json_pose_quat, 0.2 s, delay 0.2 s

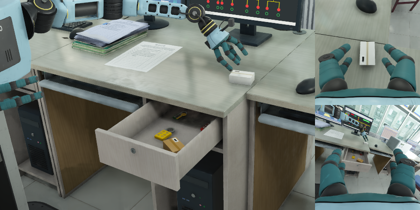R 388 -105 399, 18 98 -7, 92 -14 36, 112, tips 19 -66 131, 19 66 131, -19 66 131, -19 -66 131. L 553 675 215, 69 10 -72, 15 -99 1, 74, tips 19 44 131, 19 -45 131, -19 -47 131, -19 45 131. Camera 1237 -691 841, -54 70 -46, 81 58 -7
{"right": {"position": [0.388, -0.105, 0.399], "rotation": [0.331, -0.467, -0.564, -0.595], "gripper": 0.112, "thumb": [0.019, -0.066, 0.131], "index": [0.019, 0.066, 0.131], "middle": [-0.019, 0.066, 0.131], "ring": [-0.019, -0.066, 0.131]}, "left": {"position": [0.553, 0.675, 0.215], "rotation": [0.026, -0.925, -0.073, -0.373], "gripper": 0.074, "thumb": [0.019, 0.044, 0.131], "index": [0.019, -0.045, 0.131], "middle": [-0.019, -0.047, 0.131], "ring": [-0.019, 0.045, 0.131]}}

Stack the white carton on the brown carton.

{"right": {"rotation": [0.331, -0.466, -0.564, -0.596]}, "left": {"position": [0.580, 0.679, 0.168], "rotation": [0.028, -0.924, -0.073, -0.373], "gripper": 0.060, "thumb": [0.019, 0.037, 0.131], "index": [0.019, -0.035, 0.131], "middle": [-0.019, -0.037, 0.131], "ring": [-0.019, 0.035, 0.131]}}
